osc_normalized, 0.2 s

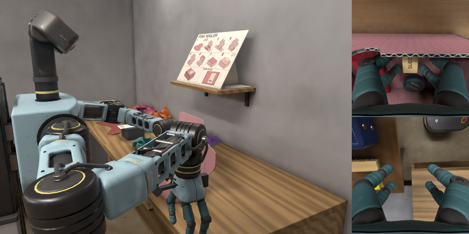R 307 -364 122, 0 0 -100, 2 100 0, 59, tips 19 -37 131, 19 38 131, -19 38 131, -19 -38 131. L 442 53 19, 0 0 -100, -1 100 0, 35, tips 19 26 131, 19 -25 131, -19 -26 131, -19 26 131. Base. Camera 18 -870 528, 44 86 -24, 89 -46 0

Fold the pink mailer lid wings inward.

[0.001, -0.004, 0.013, 0.000, 0.000, 0.000, -0.06, 0.000, 0.000, 0.000, 0.000, 0.000, 0.000, 0.000, 0.000, 0.000, 0.000, 0.000, 0.000, -0.001, -0.004, 0.014, 0.000, 0.000, 0.000, 0.38, 0.000, 0.000, 0.000, 0.000, 0.000, 0.000, 0.000, 0.000, 0.000, 0.000, 0.000, 0.000, 0.000, 0.000, 0.000]
